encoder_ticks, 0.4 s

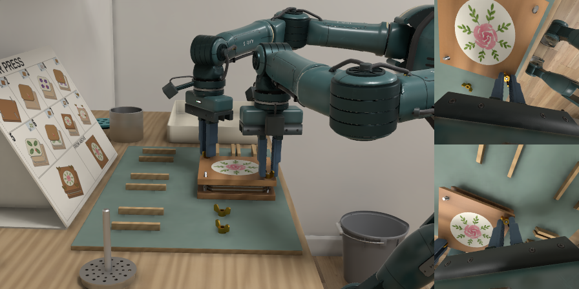R joints 95 14 -100 69 -82 84 18, 545 -57 68, -1 0 -100, 58 -81 0, 12. L joints 84 26 -84 102 -95 95 -7, 427 64 67, 0 2 -100, -99 -12 0, 12. Torso joints 310. Base. Camera 530 1041 392, 0 -96 -27, -100 0 2
3128,2209,909,2833,1113,3003,2254,12,3000,2341,1088,3211,967,3131,1967,12,310,0,0,2048

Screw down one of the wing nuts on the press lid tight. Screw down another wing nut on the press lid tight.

3127,2209,908,2833,1110,2997,2262,0,3001,2339,1087,3215,966,3130,1947,0,310,0,0,2048
